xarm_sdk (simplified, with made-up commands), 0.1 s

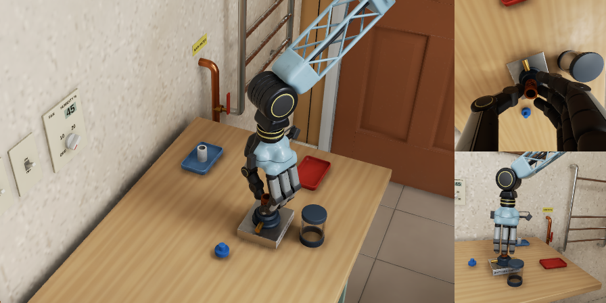R 758 10 99, 1 0 -100, -73 68 0, 22, tips 0 -22 175, 30 19 177, 0 23 178, -30 19 177. Camera 797 1126 1083, 4 -79 -61, -100 -5 0
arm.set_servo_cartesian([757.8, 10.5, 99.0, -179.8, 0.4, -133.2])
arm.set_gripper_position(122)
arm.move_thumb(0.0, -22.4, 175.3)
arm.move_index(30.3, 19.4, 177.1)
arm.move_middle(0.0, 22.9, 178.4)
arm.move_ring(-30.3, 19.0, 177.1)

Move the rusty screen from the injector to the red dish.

arm.set_servo_cartesian([753.2, 4.5, 116.9, -179.8, 0.4, -133.2])
arm.set_gripper_position(39)
arm.move_thumb(0.0, -18.4, 174.3)
arm.move_index(30.3, 18.6, 177.1)
arm.move_middle(0.0, 16.8, 176.3)
arm.move_ring(-30.3, 18.6, 177.1)
